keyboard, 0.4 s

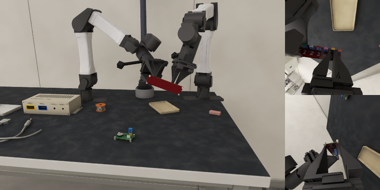R 34 168 822, 39 48 -79, -33 87 36, 39. L 122 191 838, -33 93 -17, 94 34 2, 11. Camera 325, 0 27 96, 100 1 0

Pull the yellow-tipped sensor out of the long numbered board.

R> a6 r2 s4 k1 e2 j1 x5 L> d2 r3 w18 i4 q1 x3
